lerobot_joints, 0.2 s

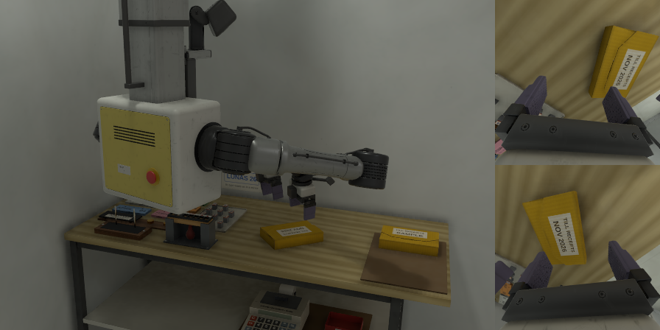R joints 76 45 -95 113 67 -75 -77, 486 -179 140, 16 4 -99, -52 -85 -12, 94. L joints 58 13 -62 78 -119 89 22, 582 6 131, 4 -21 -98, -54 -82 16, 94. Torso joints 383. Base. Camera -979 -1010 772, 78 57 -27, 59 -81 1
{"right_j1.pos": 76.3, "right_j2.pos": 44.9, "right_j3.pos": -94.7, "right_j4.pos": 113.0, "right_j5.pos": 67.4, "right_j6.pos": -75.3, "right_j7.pos": -76.7, "right_grip.pos": 100, "left_j1.pos": 58.5, "left_j2.pos": 12.7, "left_j3.pos": -62.2, "left_j4.pos": 77.5, "left_j5.pos": -119.4, "left_j6.pos": 89.0, "left_j7.pos": 21.5, "left_grip.pos": 100, "t1.pos": 382.9, "forward.pos": 0.0, "left.pos": 0.0, "turn_left.pos": 0.0}

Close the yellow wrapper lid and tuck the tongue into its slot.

{"done": true}
